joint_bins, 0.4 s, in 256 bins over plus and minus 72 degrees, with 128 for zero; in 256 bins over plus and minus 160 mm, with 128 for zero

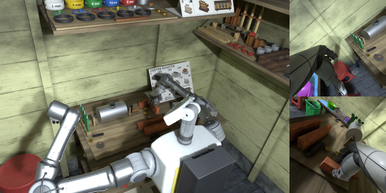R joints 59 44 -33 67 96 -90 -63, 725 -279 72, -1 -1 -100, 0 100 -1, 24, tips 15 28 134, 25 69 135, 6 69 135, -11 46 60. L joints 10 86 26 129 85 -92 39, 484 470 321, 0 0 -100, -100 0 0, 104, tips 9 10 133, 25 -112 135, 7 -113 135, -11 -113 131. Torso joints 648. Base. Camera -503 579 1202, 70 -43 -58, -48 -87 7

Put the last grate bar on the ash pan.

130 128 129 128 129 126 129 87 127 124 128 128 133 128 128 133 128 128 126 134 128 128 128 128 128 128 128 255 128 128 128 128 128 128 128 128 128 128 128 128 128 128 128 128
